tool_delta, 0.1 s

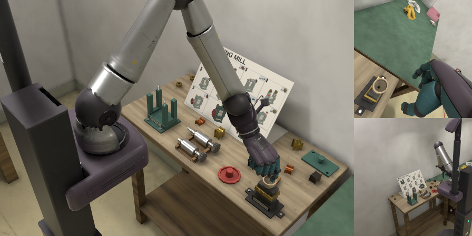R 255 881 787, 1 100 0, 68 0 -74, 39, tips 15 9 124, 15 84 126, 6 43 74, -10 40 66, -22 39 60. Base. Camera 1085, 0 65 76, 100 0 0

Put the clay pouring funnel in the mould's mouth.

R487499495500500500501t500499500i500501500m500500500r500500500l500500500 B500500500
